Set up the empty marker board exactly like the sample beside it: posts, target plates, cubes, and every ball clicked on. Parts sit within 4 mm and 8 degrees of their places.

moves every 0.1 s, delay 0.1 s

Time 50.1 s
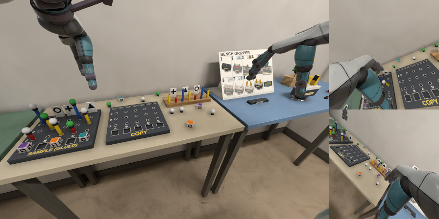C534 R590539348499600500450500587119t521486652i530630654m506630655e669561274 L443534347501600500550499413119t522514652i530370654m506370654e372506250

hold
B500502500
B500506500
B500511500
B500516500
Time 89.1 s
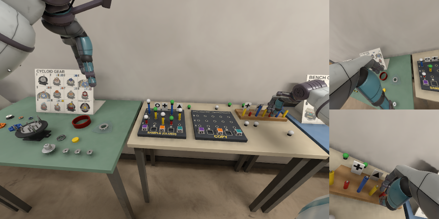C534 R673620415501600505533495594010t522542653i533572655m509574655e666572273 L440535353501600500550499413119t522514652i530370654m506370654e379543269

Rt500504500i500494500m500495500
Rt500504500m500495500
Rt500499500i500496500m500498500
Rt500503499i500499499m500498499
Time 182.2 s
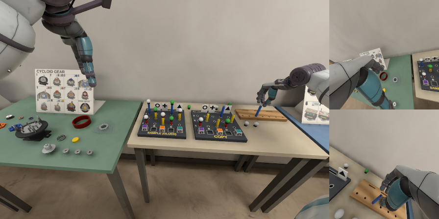C534 R652602417500600505508495600018t521539653i534577654m509578655e669557276 L440535354501600500550499413119t522514652i530370654m506370654e379543269

R501524500t500504500i500496500m500494499
R500520500m500495500
R500512500t500504500i500496500m500496500
Rt500504500i500496500m500495500
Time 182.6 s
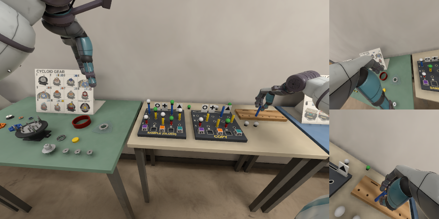C534 R652610417500600505508495600011t522542653i534574654m509572654e669558275 L440535354501600500550499413119t522514652i530370654m506370654e378543269

Rt500504500i500496500m500495500
Rt500504500i500495500m500495500
Rt499500500i500499500m500499500
R500499500t500504499i499499499m500499499
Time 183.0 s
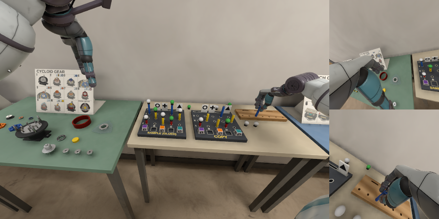C534 R652610417500600505508495600004t522545654i534570655m509567655e669558275 L440535354501600500550499413119t522514652i530370654m506370654e379543269

R500491500t501508497i499497498m500498498
R497481500t501511496i499496498m499496497e500497501
R486473500t501509497m499496498e500493503
R472471500i499494499
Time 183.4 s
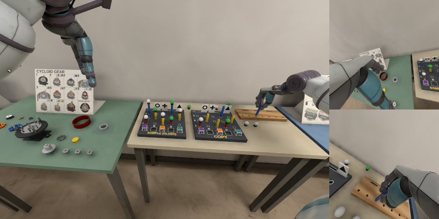C534 R651605417500600505508495600001t522547652i534571654m509566653e669557275 L439535354501600500550499413119t522514652i530370654m506370654e378543269

R460474500t501506499m500498500
R452477502t501505499i499495498m500499500
R449481502t501506498i499495498
R448482501t501508498i499495498
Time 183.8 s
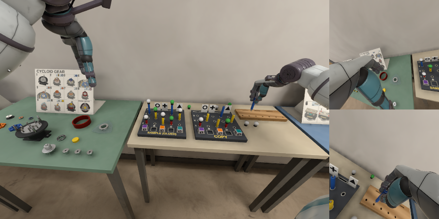C534 R631593417500600505508495600000t521547653i534570654m508566653e667554281 L440535354501600500550499413119t522514652i530370654m506370654e379543269

R448483500t501508497i499494498m500498499
R448483500
R447483501i498493498
R447483501
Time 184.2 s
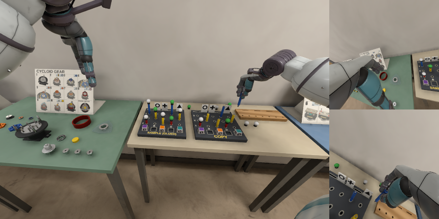C534 R608585418500600505508495600000t521548652i534570655m508566653e664550290 L440535354501600500550499413119t522514652i530370654m506370654e379543269

R448483501
R448484501
R447485500
R447488500
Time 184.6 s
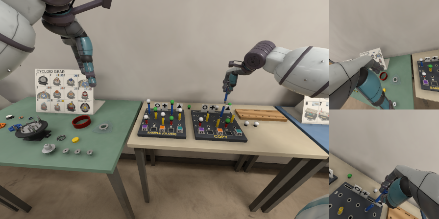C534 R585578418500600505508495600000t521547652i534570655m508565653e657543302 L440535354501600500550499413119t522514652i530370654m506370654e379543269

R447496501
R448507501
R456524501e482491524
R466538500e486498519
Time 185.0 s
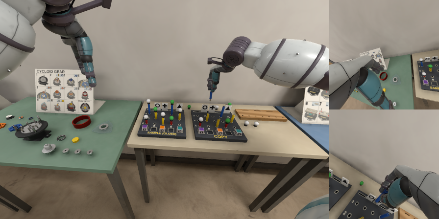C534 R563581418500600505508495600000t521547652i534570655m508565653e649535314 L440535353501600500550499413119t522514652i530370654m506370654e379542269

R479547500e490502512
R488547500e494502507
R496540499e497504504
R499528500e499504502
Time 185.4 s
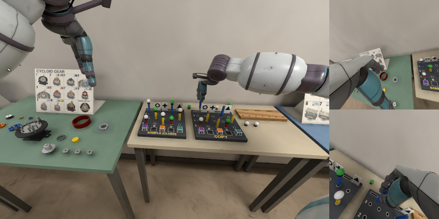C534 R556600418500600505508495600000t521547652i534570655m508565653e645536318 L440535353501600500550499413119t522514652i530370654m506370654e379543269

R501515500e500503501
Rt502505499i499494498m501500501e501502499
hold
hold
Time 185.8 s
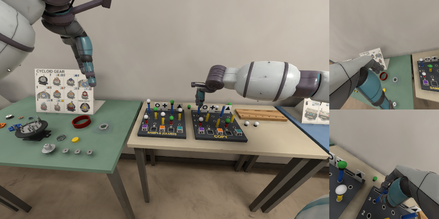C534 R556604418500600505508495600000t521547652i534570655m509565654e646537318 L440535353501600500550499413119t522514652i530370654m506370654e379543269

R500501500501500501500
R500502500503500502500
R501503500504500503500
R501503499503500503500
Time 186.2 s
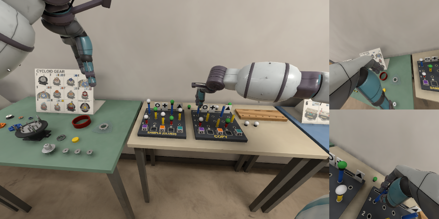C534 R556604418498600508508493599000t521547653i534570655m509565654e647538316 L440535353501600500550499413119t522514652i530370654m506370654e379543269

hold
R500500500
hold
hold
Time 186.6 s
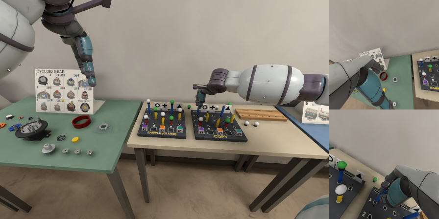C534 R557605418496599509508491599000t521547653i534570655m509565654e648538315 L440535353501600500550499413119t522514652i530370654m506370654e379543269

hold
R501501500
R502502500
R502503500
R501504500
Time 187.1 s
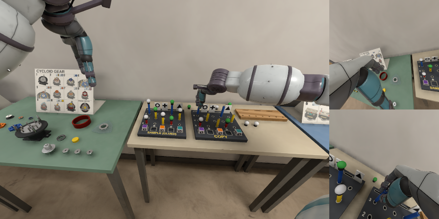C534 R557606418496599509508491599000t521547653i534570655m509565654e648539315 L440535353501600500550499413119t522514652i530370654m506370654e379543269

R500505500500500499500
R499505500
R499505500
R499506500
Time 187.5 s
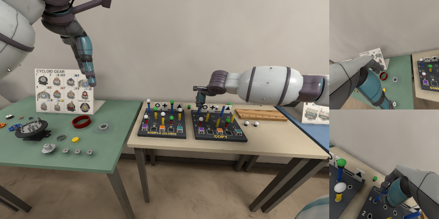C534 R557608418497599509508491599000t521547653i534570655m509565654e647539316 L440535353501600500550499413119t522514652i530370654m506370654e379543269

R500505500500500499500
R500503500
hold
hold
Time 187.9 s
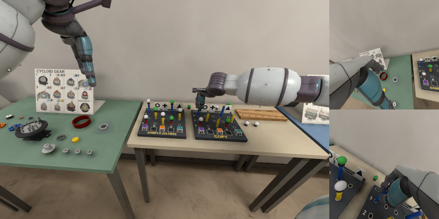C534 R557609419498600509508491599000t521547653i534570655m509565654e647539316 L440535353501600500550499413119t522514652i530370654m506370654e379543269

Rt502505499i499495498
R500501500t501502500i499498499
Rt499500500i500501500
Rt500499500m500501500
